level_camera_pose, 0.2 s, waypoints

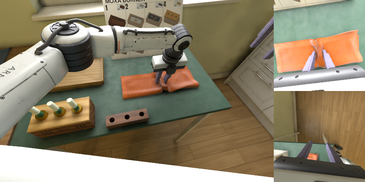R 477 285 393, 0 100 0, 12 0 -99, 60. L 122 463 389, -3 98 17, 98 0 18, 33. Base. Head 6 55. Camera 1283, 0 82 57, 100 0 0
R619571348500600500512500401060 L531616347497598517598500518033 B500500500 E500500

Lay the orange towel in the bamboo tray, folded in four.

L531617347497598517598500518023
